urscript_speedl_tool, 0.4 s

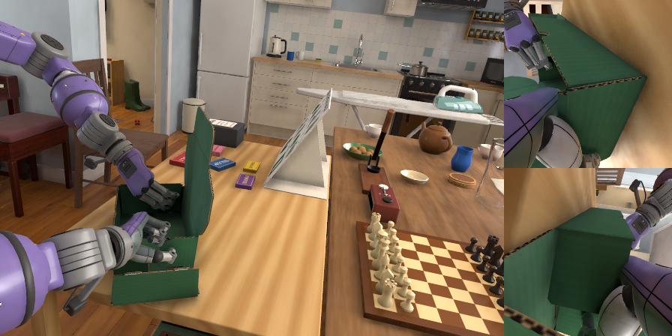R -101 405 580, 80 44 41, -41 -9 91, 0, tips 18 37 108, 19 51 108, 7 46 63, -11 43 56. L -163 410 788, 70 60 39, -37 -17 91, 15, tips 15 -34 122, 21 -66 124, 4 -62 125, -12 -62 122. Base. Camera 1230, 4 36 93, 99 -11 0

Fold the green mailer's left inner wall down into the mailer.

speedl(in_tool([0.000, 0.000, 0.000, 0.00, 0.00, 0.00]), a=5) # right
rq_move(255) # right
set_thumb([0.000, 0.000, 0.000]) # right
set_index([0.000, 0.000, 0.000]) # right
set_middle([0.000, 0.000, 0.000]) # right
set_ring([0.000, 0.000, 0.000]) # right
speedl(in_tool([0.000, 0.000, 0.000, 0.00, 0.00, 0.00]), a=5) # left
rq_move(255) # left
set_thumb([-0.001, -0.014, -0.009]) # left
set_index([0.000, 0.011, -0.006]) # left
set_middle([0.002, 0.011, -0.007]) # left
set_ring([0.000, 0.000, 0.000]) # left
set_base([0.000, 0.000, 0.000])
